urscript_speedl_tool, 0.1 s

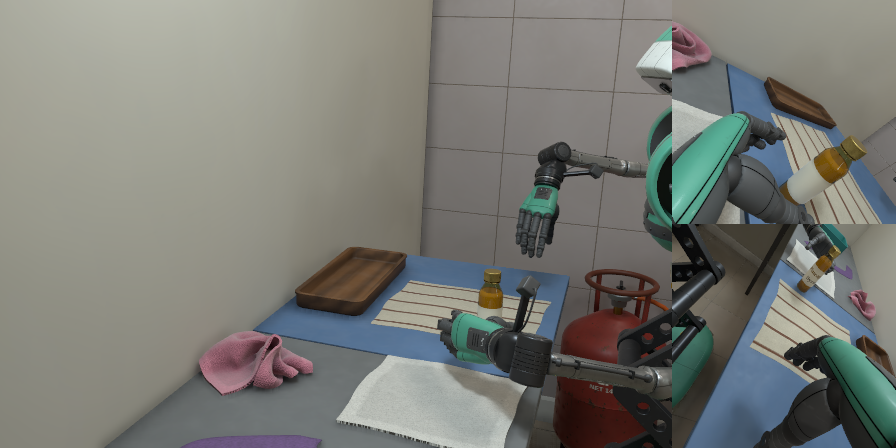R 486 487 1615, 0 100 -1, -48 -1 -88, 96, tips 15 -12 123, 21 106 124, 4 106 125, -13 107 122, -28 104 102. L 262 491 1170, 37 26 89, 92 0 -39, 93, tips 15 8 124, 21 -98 126, 4 -101 125, -13 -102 122, -28 -101 104. Base. Camera 584, 0 26 96, 100 -2 0

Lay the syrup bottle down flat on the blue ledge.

speedl(in_tool([0.000, 0.000, 0.000, 0.00, 0.00, 0.00]), a=5) # right
rq_move(0) # right
set_thumb([0.000, 0.000, 0.000]) # right
set_index([0.000, 0.000, 0.000]) # right
set_middle([0.000, 0.000, 0.000]) # right
set_ring([0.000, 0.000, 0.000]) # right
set_little([0.000, 0.000, 0.000]) # right
speedl(in_tool([0.008, -0.003, 0.040, 0.00, 0.00, 0.00]), a=5) # left
rq_move(11) # left
set_thumb([-0.001, -0.020, 0.000]) # left
set_index([0.000, 0.000, 0.000]) # left
set_middle([0.000, 0.009, 0.000]) # left
set_ring([0.000, 0.015, 0.000]) # left
set_little([0.000, 0.010, 0.004]) # left
set_base([0.000, 0.000, 0.00])
